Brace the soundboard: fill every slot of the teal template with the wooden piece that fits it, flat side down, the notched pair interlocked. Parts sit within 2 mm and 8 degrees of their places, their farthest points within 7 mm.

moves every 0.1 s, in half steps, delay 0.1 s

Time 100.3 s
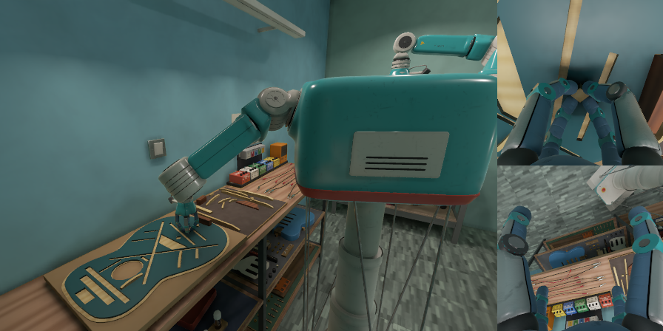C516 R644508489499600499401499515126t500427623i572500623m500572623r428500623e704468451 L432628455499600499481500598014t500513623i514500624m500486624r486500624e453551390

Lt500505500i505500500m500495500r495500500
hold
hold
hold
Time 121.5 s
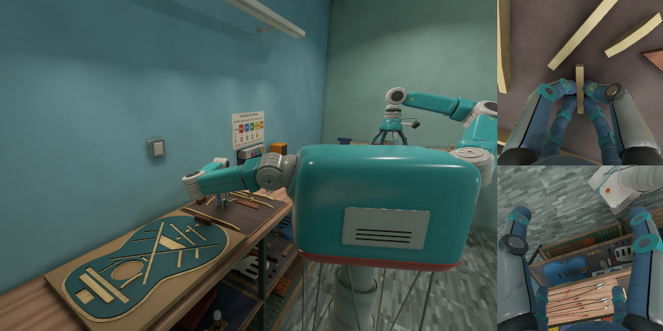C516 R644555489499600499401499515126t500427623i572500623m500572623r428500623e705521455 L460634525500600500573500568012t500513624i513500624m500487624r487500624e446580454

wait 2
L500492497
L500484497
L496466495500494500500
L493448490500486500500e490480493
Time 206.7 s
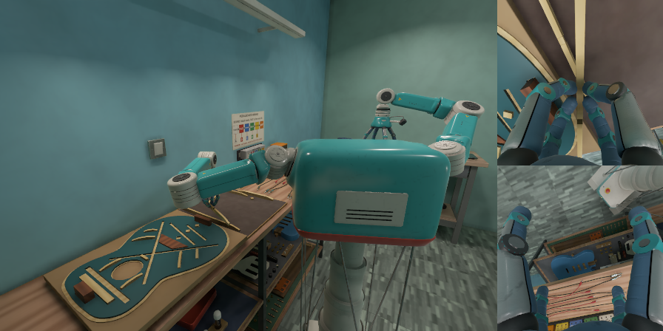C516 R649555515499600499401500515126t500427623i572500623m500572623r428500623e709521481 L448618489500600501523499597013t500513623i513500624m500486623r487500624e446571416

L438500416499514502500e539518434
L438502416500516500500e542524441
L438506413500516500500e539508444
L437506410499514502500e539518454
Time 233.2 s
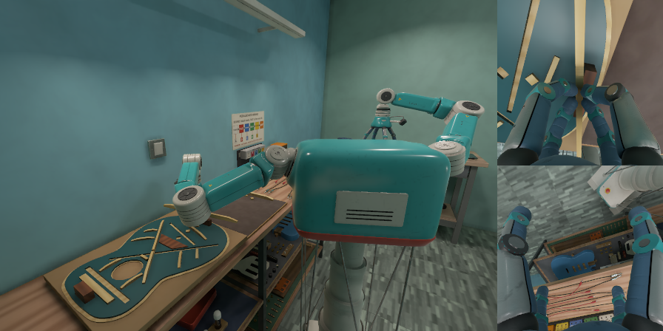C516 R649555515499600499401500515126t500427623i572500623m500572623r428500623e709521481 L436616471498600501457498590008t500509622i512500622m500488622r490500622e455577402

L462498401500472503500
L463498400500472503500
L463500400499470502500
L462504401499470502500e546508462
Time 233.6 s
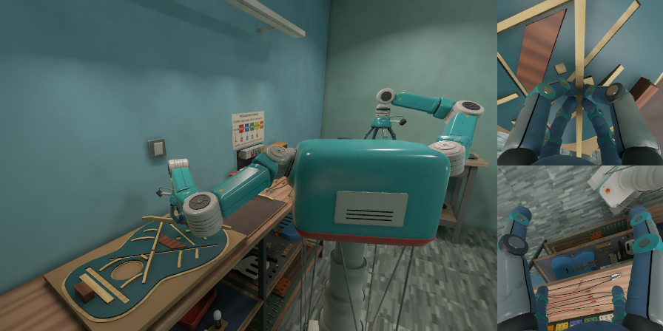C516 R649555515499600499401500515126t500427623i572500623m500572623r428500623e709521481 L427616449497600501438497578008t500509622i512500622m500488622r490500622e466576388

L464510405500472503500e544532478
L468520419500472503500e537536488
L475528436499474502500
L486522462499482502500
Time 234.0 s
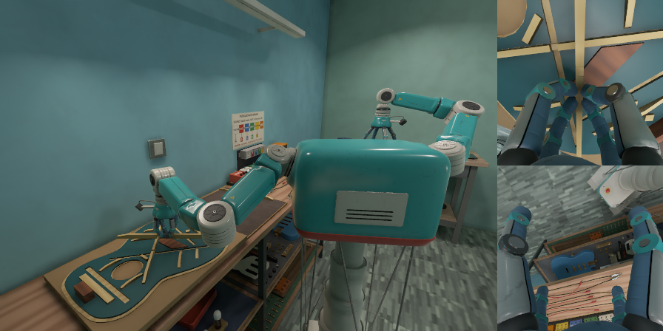C516 R649555515499600499401499515126t500427623i572500623m500572623r428500623e709520481 L420618429495600500422496563008t500509622i512500622m500488622r490500622e475580382

L493512482500490500500
L498504493500494500500t500475480i463499465m501537465r537499464
L500500497
hold
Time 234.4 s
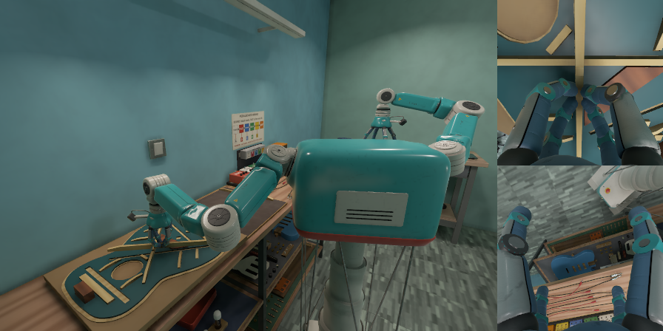C516 R649555515499600499401500515126t500427623i572500623m500572623r428500623e709520481 L418622423495600500416496555008t500509622i512500622m500488622r490500622e477582381

hold
L500500500
L500504500
L500506500
L500504500
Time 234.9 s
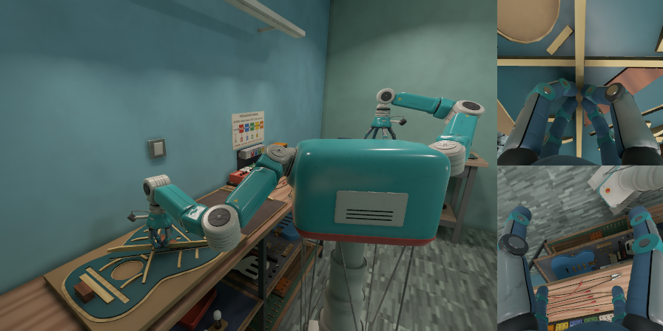C516 R649555515499600499401500515126t500427623i572500623m500572623r428500623e709520481 L418623423495600499416496555008t500509622i512500622m500488622r490500622e478582381

L500504500
L500506500
L500506500499500502500
L498508499
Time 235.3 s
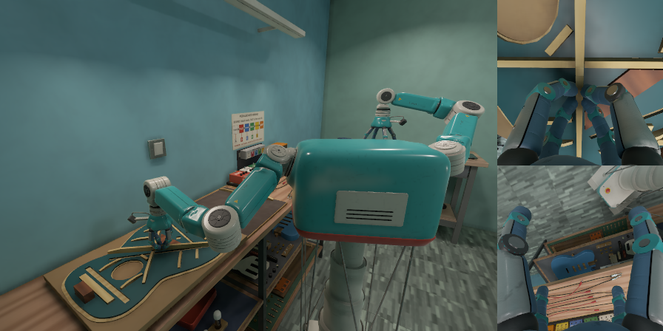C516 R649555515499600499401500515126t500427623i572500623m500572623r428500623e709520481 L418624423495600499416496555008t500509622i512500622m500488622r490500622e478583381

L498510499500500500500
L498514499500500497500
L497516500501500496500
L500518500500500493500t501476481i463499465m501537465r537499464
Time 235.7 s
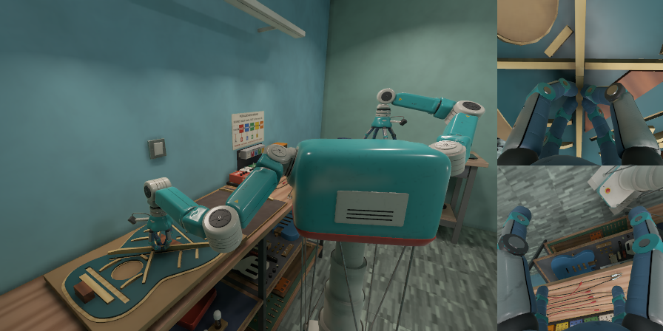C516 R649555515499600499401499515126t500427623i572500623m500572623r428500623e709520481 L417625423495600499416496555008t500509622i512500622m500488622r490500622e478583381

L500520500500502493500i463499465m501537465r537499464
L500520500502502494500i463499465m501537465r537499464
L500520500i463499466m501537465r537499464
L500522500i463499466m501537465r537499464
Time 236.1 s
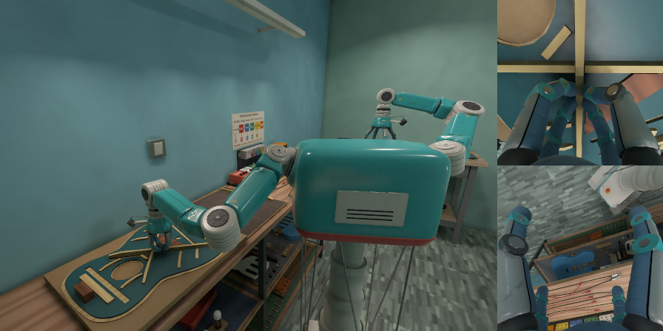C516 R649555515499600499401499515126t500427623i572500623m500572623r428500623e709520481 L417627423498600500417499555008t500509621i512500622m500488622r490500622e477583382

L500522500500500497500i463498465m501537465r537499464
L500520500t501476482i463498465m501537465r537498464
L500520500t500474479i463500466m500537466
L500522500
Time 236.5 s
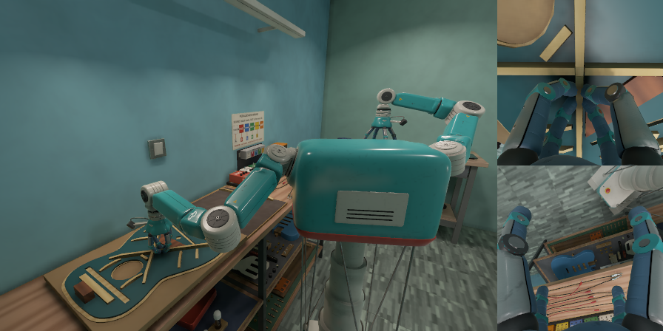C516 R649555515499600499401499515126t500427623i572500623m500572623r428500623e709520481 L417628423499600500416499555008t500509621i512500622m500488622r490500622e476584382

hold
hold
L500522500501500498500
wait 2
L502514501
L502506501
L500502500
L500498500
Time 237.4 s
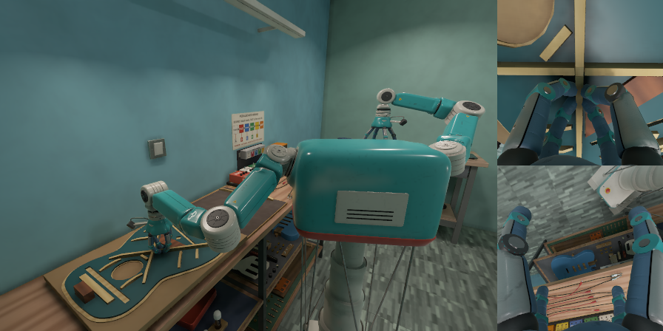C516 R649555515499600499401499515126t500427623i572500623m500572623r428500623e709521481 L417628423499600500416500555008t500509621i512500622m500488622r490500622e476584382

hold
Lt500480485i470500476m500531476r531500475
Lt500493496i488500494m500512494r512500494
Lt500501500i501500500m500499500r499500500
Lt500502500i502500500m500498500r498500500
Lt500502500i503500500m500497500r497500500
Lt500502500i503500500m500497500r497500500
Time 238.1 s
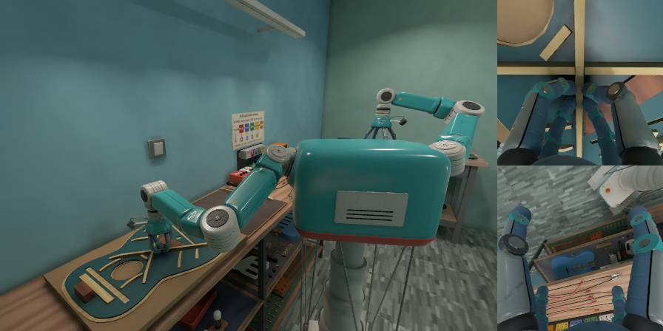C516 R649555515499600499401499515126t500427623i572500623m500572623r428500623e709520481 L417628423500600500416500555012t500512622i514500623m500486623r488500623e476583382

Lt500502500m500497500r497500500
Lm500497500
Lt500502500i502500500
Li501500500m500499500
Li499500500m500501500r498500500
L500496500t500502500i500500501m500500501
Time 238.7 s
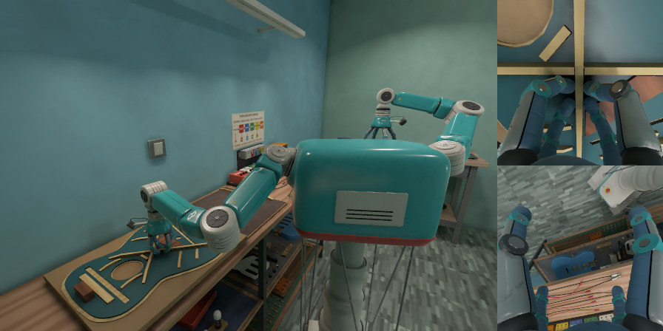C516 R649555515499600499401500515126t500427623i572500623m500572623r428500623e709520481 L417628423500600500416500555019t500515622i517500622m500483622r485500623e477583382

L500492500t500502501
L500486500t500502501i501500500r498500500
L498480499t500498501i496500500m500504500r503500500
L491478498t500496501i495500500m500505500e492496504
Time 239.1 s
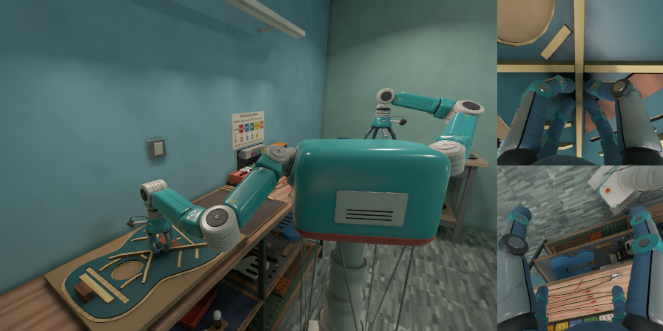C516 R649555515499600499401500515126t500427623i572500623m500572623r428500623e709520481 L417626423500600500416500555021t500517623i517500623m500483623r483500623e476583382

L482482497m500505500
L472490494t500495500i495500500m500505500r504500500
L466494492500502500500m500504500r504500501
L473498492t500498499i498500499m500502499r501500500
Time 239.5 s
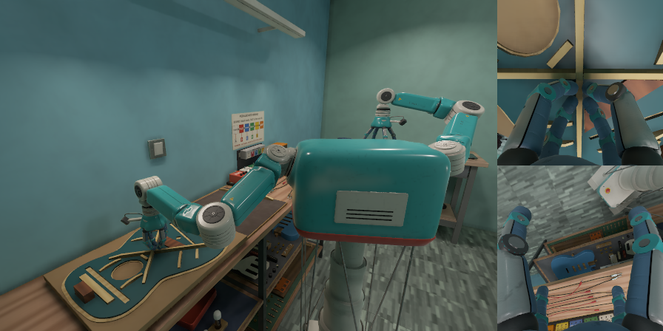C516 R649555515499600499401499515126t500427623i572500623m500572623r428500623e709520481 L413624422500600500417500555010t500512623i512500623m500488623r487500623e474581383

L484500495t500493497i490500495m500510495r509500496
L492504497t500499500i499500500m500501500r502500500
L497506500
L500508500t500502501
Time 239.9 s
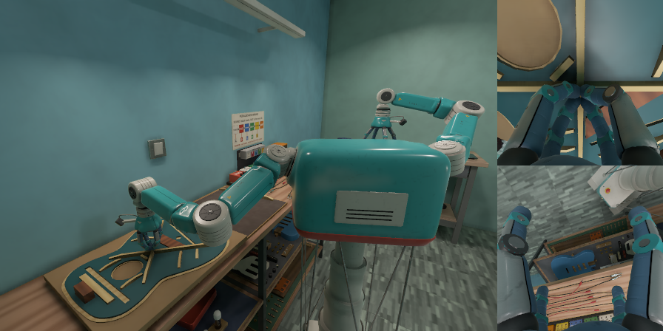C516 R649555515499600499401499515126t500427623i572500623m500572623r428500623e709520481 L409624421500600500417500556003t500508623i509500622m500492622r491500622e471580385

L500510500
L500510500
L500512500
L498516499
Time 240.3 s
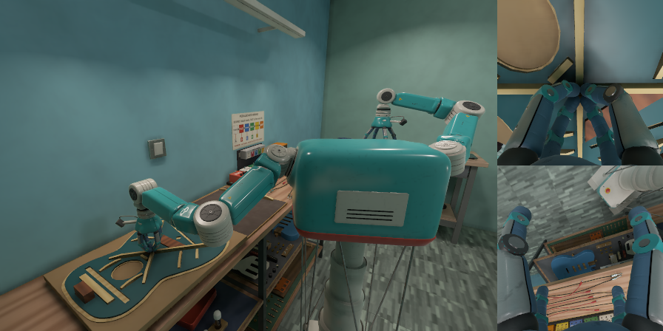C516 R649555515499600499401499515126t500427623i572500623m500572623r428500623e709520481 L410626422499600500417499556006t500510623i510500623m500491623r491500623e471581385

L498520499
L498522499
L498524499
Lm500499501
hold
Lr499500501
hold
Li501500501
L500516497
L500506497
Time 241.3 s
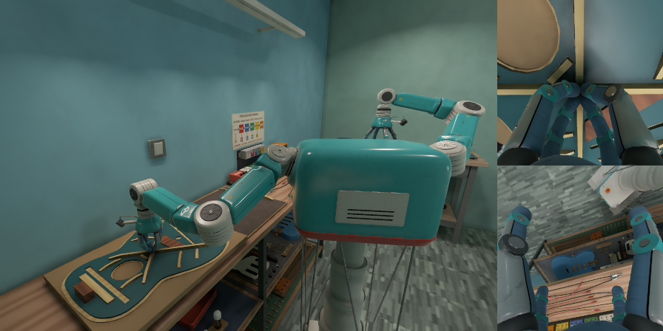C516 R650555515499600499401499515126t500427623i572500623m500572623r428500623e709520481 L410626422499600500417499556006t500510623i509500623m500491623r491500623e471581385

L500496497r498500502
L501488498t500504500i506500501m500493501r493500501
L500482500t500509500i511500501m500489501r487500501
L500484500t500509500i509500500m500491500r491500500
